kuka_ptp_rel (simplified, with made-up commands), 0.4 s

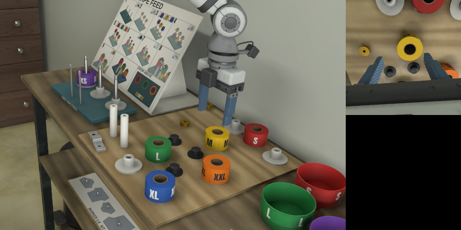R joints 33 54 77 0 50 -38, 603 -353 911, -1 1 -100, 8 -100 -1, 75. Torso joints 571. Camera 41 -984 1319, 51 73 -45, 84 -54 7

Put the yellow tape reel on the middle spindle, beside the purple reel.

PTP_REL {A1 0.70, A2 2.26, A3 -2.94, A4 0.00, A5 0.68, A6 -0.70}
